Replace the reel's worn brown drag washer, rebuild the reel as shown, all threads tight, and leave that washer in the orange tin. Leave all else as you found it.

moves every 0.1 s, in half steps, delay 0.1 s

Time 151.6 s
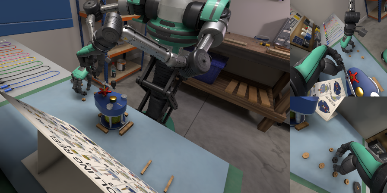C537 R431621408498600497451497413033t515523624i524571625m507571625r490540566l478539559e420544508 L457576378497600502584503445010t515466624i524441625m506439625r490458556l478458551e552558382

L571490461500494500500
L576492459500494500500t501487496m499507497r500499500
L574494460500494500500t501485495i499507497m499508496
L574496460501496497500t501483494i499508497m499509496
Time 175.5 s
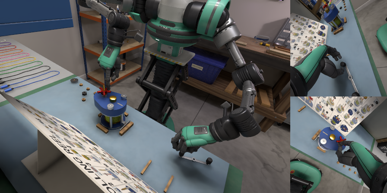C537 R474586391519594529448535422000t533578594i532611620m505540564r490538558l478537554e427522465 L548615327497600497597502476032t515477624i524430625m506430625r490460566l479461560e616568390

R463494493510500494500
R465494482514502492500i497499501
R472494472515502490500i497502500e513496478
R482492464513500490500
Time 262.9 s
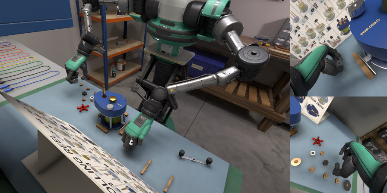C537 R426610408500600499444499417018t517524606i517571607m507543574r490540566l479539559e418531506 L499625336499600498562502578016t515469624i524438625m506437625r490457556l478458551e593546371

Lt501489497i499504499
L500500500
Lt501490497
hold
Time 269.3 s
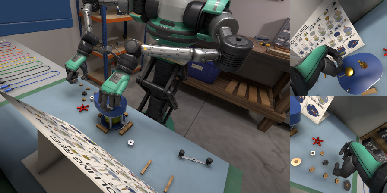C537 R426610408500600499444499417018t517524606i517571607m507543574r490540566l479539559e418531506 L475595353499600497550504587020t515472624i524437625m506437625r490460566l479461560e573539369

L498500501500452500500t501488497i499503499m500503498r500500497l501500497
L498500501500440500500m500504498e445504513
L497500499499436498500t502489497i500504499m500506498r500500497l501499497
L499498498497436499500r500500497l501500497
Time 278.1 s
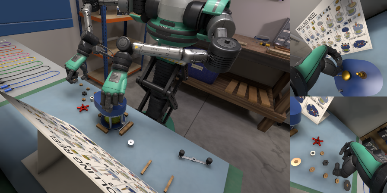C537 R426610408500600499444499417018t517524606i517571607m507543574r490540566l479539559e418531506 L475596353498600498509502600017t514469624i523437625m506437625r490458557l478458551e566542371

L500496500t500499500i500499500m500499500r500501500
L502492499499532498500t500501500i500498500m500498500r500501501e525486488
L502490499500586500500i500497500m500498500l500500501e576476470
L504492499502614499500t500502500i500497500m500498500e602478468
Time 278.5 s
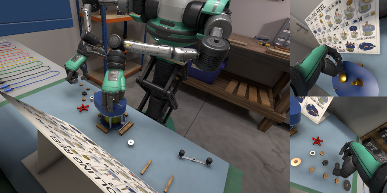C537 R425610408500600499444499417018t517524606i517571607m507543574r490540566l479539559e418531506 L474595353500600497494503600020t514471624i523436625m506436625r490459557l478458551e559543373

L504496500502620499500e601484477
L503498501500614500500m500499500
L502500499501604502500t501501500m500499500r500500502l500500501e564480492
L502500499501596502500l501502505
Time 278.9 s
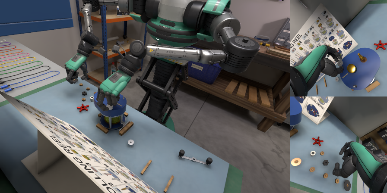C537 R426610408500600499444499417018t517524606i517571607m507543574r490540566l479539559e418531506 L475594353499600498576502565024t514472624i523433625m506434625r490459557l478458551e578539368

L501498497501588502500t501501500m500499500r500501506
L501500497501584502500l500501502
L500500496501582502500t500501500r500501504l500500502
L499500498503584501500r500500502
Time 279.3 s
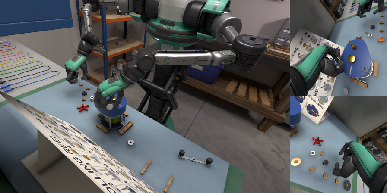C537 R426610408500600499444499417018t517524606i517571607m507543574r490540566l479539559e418531506 L475594353498600499600502506025t515473624i523433625m506433625r490460563l478460556e583537368

L499502498503586501500r500500502
L499504498503588501500r500500502l500500502
L500504500501592502500
L498504501500590500500
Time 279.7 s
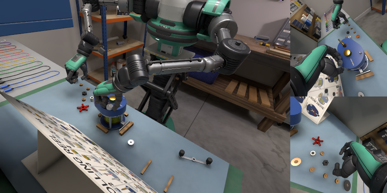C537 R426610408500600499444499417018t517524606i517571607m507543574r490540566l479539559e418531506 L475595353498600501588502452026t515474624i523433625m506433625r490460565l478460558e572542370

L498502501500558500500l501501501
hold
hold
hold
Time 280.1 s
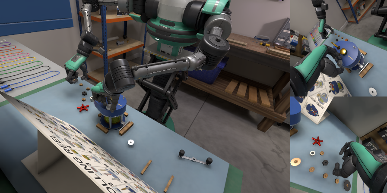C537 R425610408500600499444499417018t517524606i517571607m507543574r490540566l479539559e418531506 L475595353498600502560503420026t515474624i523433625m506433625r490460566l479461560e558541374

hold
Lt500498500i500502500m500502500
Lt500496500i500504500m500504500
Li500504500m500504500
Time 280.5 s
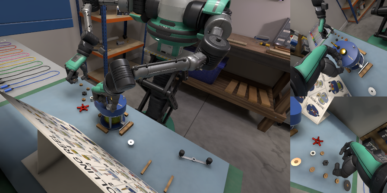C537 R426610408500600499444499417018t517524606i517571607m507543574r490540566l479539559e418531506 L475595353498600502560503420024t515473624i523434625m506434625r490460566l479461560e557541374

L502500499499494498500t500496500i500504500m500504500
L502500499499460498500t500501500i501500500m501500500
L502500499500422500500t501496499i500502499m500502499r500500499l500500499e599506474
L503500501501406502500t501491497i499504498m500503498r500500497l500500498
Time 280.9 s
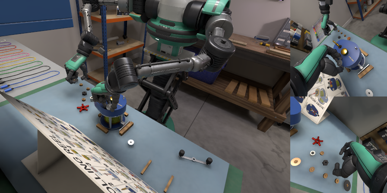C537 R425610408500600499444499417018t517524606i517571607m507543574r490540566l479539559e418531506 L475596353499600501575501434020t515471624i524436625m506436625r490460566l479461559e562542372

L503498503501408502500t501488497i499506498m500505498l501500497
L501498504499412503500m500505498r500500497
L499498503498416501500i499506499m500506498r500500497l501499497
L499496503500418500500t503490498r500500497
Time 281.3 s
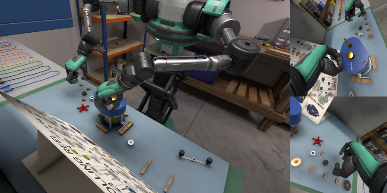C537 R426610408500600499444499417018t517524606i517571607m507543574r490540566l479539559e418531506 L475596353498600500600502494017t514468624i524437625m507437625r490460563l479461556e580540368

L499498503500418500500t503490497r500500497l500500498
L499498503498414501500r500500497l500500498
L499496503498408501500
L498496501498400501500
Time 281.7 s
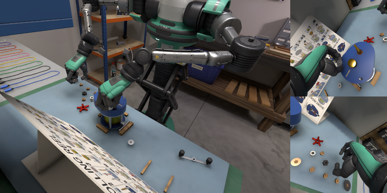C537 R426610408500600499444499417018t517524606i517571607m507543574r490540566l479539559e418531506 L475595353498600499585502553017t514469624i524437625m507437625r490460559l479460553e582538368

L498496501498390501500m499506498r500499498l500499498
L497496499497382499500e404512519
L497496499497378499500
L497496499497396499500t501493498i499503499m500503499
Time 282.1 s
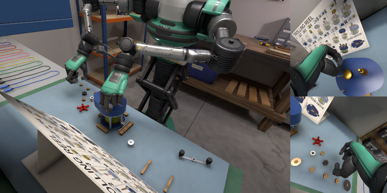C537 R426610408500600499444499417018t517524606i517571607m507543574r490540566l479539559e418531506 L475595353499600499519501598017t515469624i524438625m506438625r491459557l479459551e569541370

L498496501497442497500t500498500i500499500m501500500r500500501l500500501
L500494500499498498500t501500500m500498500
L502492499500560500500t501501500i500498500m500498500e553482477
L502492499500602500500t501501500i500498500m500498500e592476466
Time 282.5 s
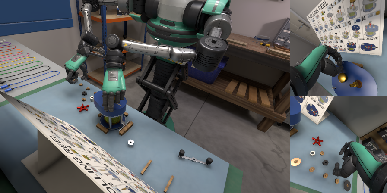C537 R425610408500600499444499417018t517524606i517571607m507543574r490540566l479539559e418531506 L474595353500600498493502600020t514471624i524436625m506436625r491459558l478459552e557543374

L504494500500618500500t500501500i500497500m500498500e605480471
L504496500500618500500
L502498499501610502500t500501500i500498500m500498500r500500502l501501502e574482490
L502500499503600501500t500502500r500502503l500501504
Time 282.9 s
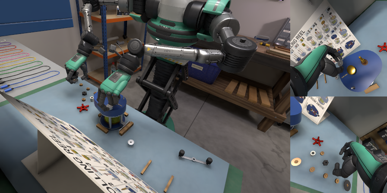C537 R426610408500600499444499417018t517524606i517571607m507543574r490540566l479539559e418531506 L475594353499600498570502572023t515472624i524433625m506434625r491459558l478459552e576539369

L502498499503592501500r500501505l500501503e528482495
L501498497501586502500
L501500497501582504500r499499503l500500502
L499500498503582503500r499499503
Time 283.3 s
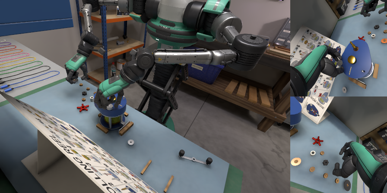C537 R426610408500600499444499417018t517524606i517571607m507543574r490540566l479539559e418531506 L475594353499600499599502513026t515474624i524433625m506433625r491461563l478461556e583536368

L499502498503584501500r500500502
L497502499501586502500r500500502l500500502
L500504500501590502500
L500506500500594500500
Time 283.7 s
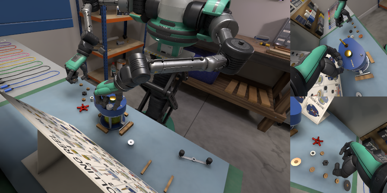C537 R426610408500600499444499417018t517524606i517571607m507543574r490540566l479539559e418531506 L475594353498600501588502453026t514474624i524432625m506433625r490460566l478460558e575541369

L500504500500576500500t501496500i500505500m500505500
L498500501500538500500
L500500500499510498500t500496500i500505500m500505500
L502498499t500501500i500501500m500501500
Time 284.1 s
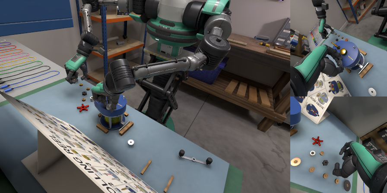C537 R425610408500600499444499417018t517524606i517571607m507543574r490540566l479539559e418531506 L475595353498600503560503420020t515471624i524436625m506437625r490460566l478460559e558541373

L502500499499478498500t500496499i499502499m500502499r500500499l501500500e530494490
L502500499499438498500t501491498i499504499m500504498r500500497l501500498
L503498501500410500500t501488497i499506498m500505498
L503498501499406503500r500500497l501500497
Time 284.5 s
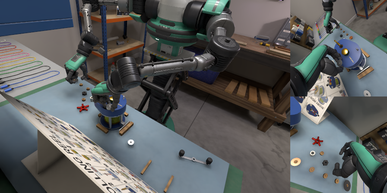C537 R425610408500600499444499417018t517524606i517571607m507543574r490540566l479539559e418531506 L475595353499600501581501441017t514469624i524437625m506437625r490460564l479460558e565541371

L503498501499410503500t502489497i499507498m500507498r500500497e577478487
L501498502501414502500r500500497l500500498
L501498502501418502500r500500497l500500498
L501498504500420500500i499507498r500500497l500500498e518488497
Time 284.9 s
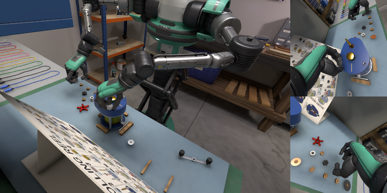C537 R425610408500600499444499417018t517524606i517571607m507543574r490540566l479539559e418531506 L475595353498600500600502501016t514469624i524437625m507438625r490460561l479460555e581538368

L501498504498420501500
L499498503498412501500t503489497r500499498l500499498
L499498503498406501500
L498498501498396501500e440510506
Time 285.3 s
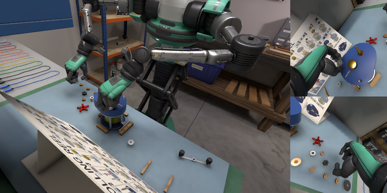C537 R426610408500600499444499417018t517524606i517571607m507543574r490540566l479539559e418531506 L475595353498600500585502552016t514469624i524437625m507438625r490460558l479460553e582536368

L496496501498386501500m499506497r500499499l500499499
L496496501497380499500e397512522
L497496499497380499500t502490497i499506498m499505498
L498496501497412499500t501495499i500503499m500502499
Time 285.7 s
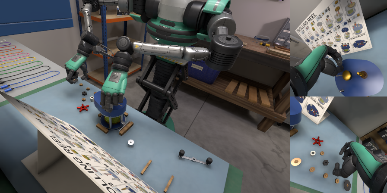C537 R426610408500600499444499417018t517524606i517571607m507543574r490540566l479539559e418531506 L475595353499600498511502599016t515469624i524438625m506439625r490459557l478459551e566539370

L498496501t500499500i500499500m501499500r500501501l500501501
L500494500500526500500t500501500i500498500m501499500
L502492499500582500500t501501500i500498500m500498500e573480471
L503492501500612500500t501502500i500498500m500498500e600474469
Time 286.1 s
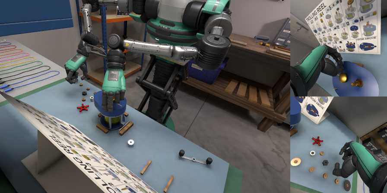C537 R425610408500600499444499417018t517524606i517571607m507543574r490540566l479539559e418531506 L475595353500600498501502600020t514471624i524436625m507437625r490460558l478459552e558541373

L503494501501620502500t500503500i500497500m500497500e601480477
L503496501501612502500t500502500
L503500501501602502500m500497500r500500503l501501502e564484492
L500500500503594501500m500498500r500500504l501501504
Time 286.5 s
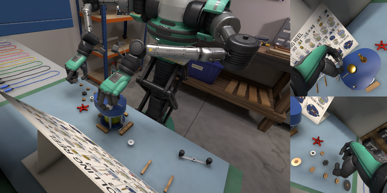C537 R426610408500600499444499417018t517524606i517571607m507543574r490540566l479539559e418531506 L475594353499600498575502567025t515474624i524433625m507434625r490460558l478460552e578537368

L499498498503586501500r500501503l500500503
L499498498501580504500r500500502l500500503
L501498497501578504500r500500502
L501500497503580501500r500500502l500500502
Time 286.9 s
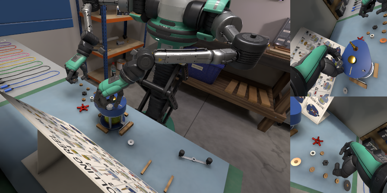C537 R425610408500600499444499417018t517524606i517571607m507543574r490540566l479539559e418531506 L475594353499600499599502517026t515474624i524433625m507432625r491461562l478460556e583535368

L500502500503582501500r500500502l500500502
L498504501501584502500r500500502
L499504498501590502500
L499504498500594500500r500499501l501501501
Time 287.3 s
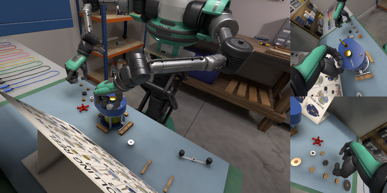C537 R426610408500600499444499417018t517524606i517571607m507543574r490540566l479539559e418531506 L475594353498600501587502451026t515474624i524433625m507432625r491460565l478460559e574540369

L498504501500572500500
L499500503500534500500
hold
hold
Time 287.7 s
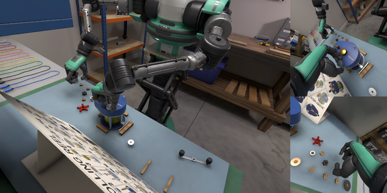C537 R425610408500600499444499417018t517524606i517571607m507543574r490540566l479539559e418531506 L475595353498600503560503420026t515474624i524433625m507432625r491460566l479461560e558541373

hold
hold
L498500501t500497500i500503500m500503500
L498502501t500495500i500504500m500505500
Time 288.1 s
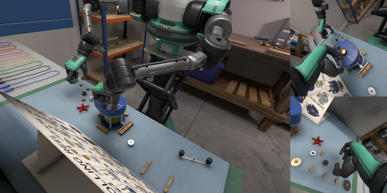C537 R426610408500600499444499417018t517524606i517571607m507543574r490540566l479539559e418531506 L475595353498600502560503420026t515474624i524433625m507432625r491460566l479461560e558541373

Lt500495500i500504500m500505500
L500500500500494500500t500498500m500502500
L500500500499460498500t501496499i499501500m499501499l500500499
L500500500499422498500t501492497i499503499m499503498r499500497l500500498e597502473
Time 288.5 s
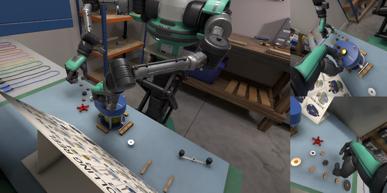C537 R425610408500600499444499417018t517524606i517571607m507543574r490540566l479539559e418531506 L475595353499600502564502424019t515471625i524437625m507436626r491460566l479461560e558541373

L503498501501406502500t501489497i499504499m500504498l501500497
L501498504501408502500t502489497i499505498m500504498r500500497
L500498504501412502500i499507498m500505498r500500497l501500497
L500498504499418503500
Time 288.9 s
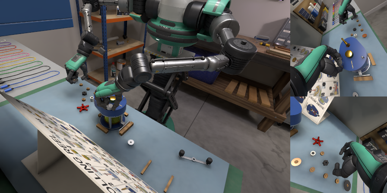C537 R426610408500600499444499417018t517524606i517571607m507543574r490540566l479539559e418531506 L475596353499600501598501479016t513468624i524437625m506438624r490460562l479461557e577540369

L500496504498420501500t504490497m500505499r500500497l500500498
L500496504500422500500r500499497l500500498
L497498503500416500500
L497496503498410501500t504489497r500499498l500499498
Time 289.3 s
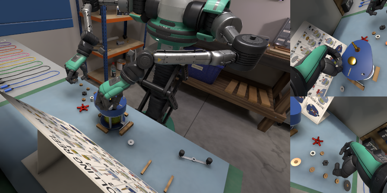C537 R425610408500600499444499417018t517524606i517571607m507543574r490540566l479539559e418531506 L475595353498600500595502530016t513468624i524437625m506438625r490460559l479461554e583536368

L497496503497402499500
L494496502497390499500e426510510
L494496500497382499500t504489497r499499499l500499499
L496496500497380499500e391512528
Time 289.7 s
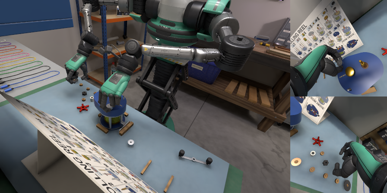C537 R426610408500600499444499417018t517524606i517571607m507543574r490540566l479539559e418531506 L475595353498600499542502591016t514469624i524437625m506438625r490459557l479460552e574538369

L496496501497394499500t503492498i499504499m500503499r500499499
L496496501497436497500t501498500i500501500m500501500r501500500l500501500
L498494501499492498500t500501500i500499500m500499500r501501501l500501501
L499492498500556500500i500498500m500498500r500501501
